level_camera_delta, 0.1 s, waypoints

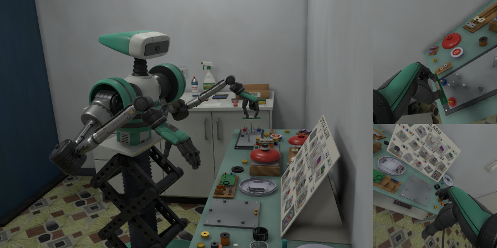R -51 455 1149, 0 100 -1, 92 0 -39, 96, tips 15 -12 123, 21 106 124, 4 106 125, -13 107 122, -28 104 102. L 315 547 1998, 1 100 -3, -98 1 21, 14, tips 16 -27 124, 16 -67 125, 6 -45 62, -10 -43 56, -22 -42 51. Base. Camera 648, -2 28 96, 100 7 0

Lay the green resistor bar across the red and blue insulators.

R500500500501500499500t500500500i500500500m500500500r500500500l500500500 L499528502500500500486t501490498i501509498m500500500r500501500l501500500 B500500500
